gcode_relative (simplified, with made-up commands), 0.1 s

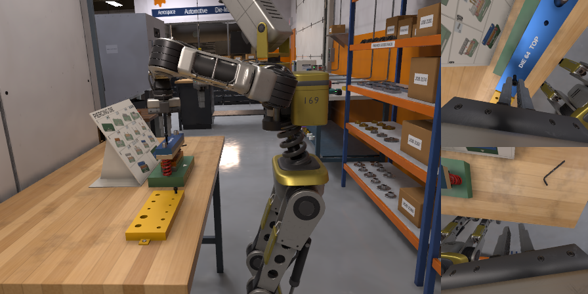R 337 -385 1083, 0 0 -100, 34 -94 0, 18. L 419 -2 1038, 1 1 -100, -97 -26 -1, 12. Base. Camera 133 1147 1283, 8 -96 -25, -100 -7 -4

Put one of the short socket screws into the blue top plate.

T2 G91 G1 X0.1 Y-0.2 Z-4.0 A0.0 B0.0 C0.0 S0.0
